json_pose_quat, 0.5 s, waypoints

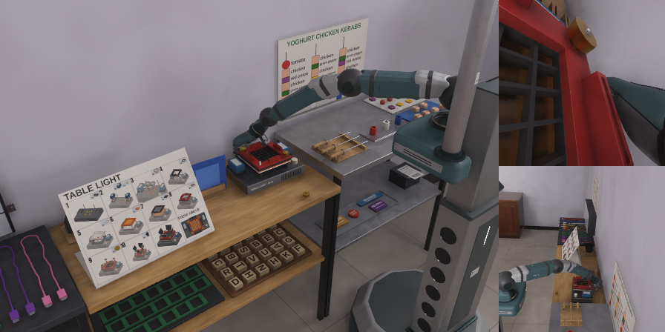R 698 418 16, 13 -12 -98, 69 72 0, 9, tips 15 29 124, 15 64 125, 7 44 71. Base. Camera -704 1293 1033, 71 -46 -54, -56 -83 -3
{"arm": {"position": [0.698, 0.418, 0.016], "rotation": [0.083, 0.373, 0.924, -0.032], "gripper": 0.009, "thumb": [0.015, 0.029, 0.124], "index": [0.015, 0.064, 0.125], "middle": [0.007, 0.044, 0.071]}, "base": [0.000, 0.000, 0.000]}

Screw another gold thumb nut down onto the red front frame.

{"arm": {"position": [0.692, 0.414, 0.045], "gripper": 0.000, "thumb": [0.016, 0.041, 0.121], "index": [0.017, 0.052, 0.122], "middle": [0.007, 0.044, 0.065]}}
